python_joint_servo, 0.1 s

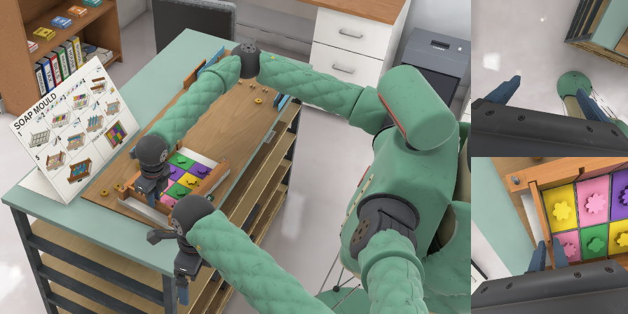R joints 96 12 -94 93 -86 87 -86, 734 170 65, 3 -1 -100, -23 -97 0, 16. L joints 23 116 -8 128 119 -88 31, 467 509 263, 0 0 -100, 0 -100 0, 110. Torso joints 515. Base. Camera 202 1159 1289, 20 -70 -68, -95 -32 5
right.servo_j([1.679, 0.209, -1.639, 1.625, -1.501, 1.522, -1.502])
right.gripper.move(0.016)
left.servo_j([0.410, 2.023, -0.137, 2.239, 2.078, -1.541, 0.536])
left.gripper.move(0.110)
torso.move(0.515)
base.move(0.000, 0.000, 0.000)

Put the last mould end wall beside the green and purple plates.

right.servo_j([1.697, 0.211, -1.624, 1.625, -1.484, 1.539, -1.503])
left.servo_j([0.411, 2.023, -0.138, 2.239, 2.077, -1.541, 0.536])
